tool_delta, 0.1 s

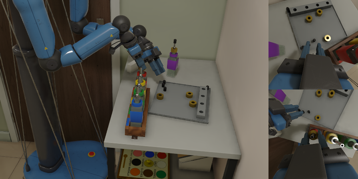R 45 622 1173, 40 91 14, 32 0 -95, 33. L 145 710 1273, 49 74 -46, -69 0 -73, 26. Base. Camera 807, 1 54 84, 100 -2 0

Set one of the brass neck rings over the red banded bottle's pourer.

R499500502500500500512 L500500500 B500500500
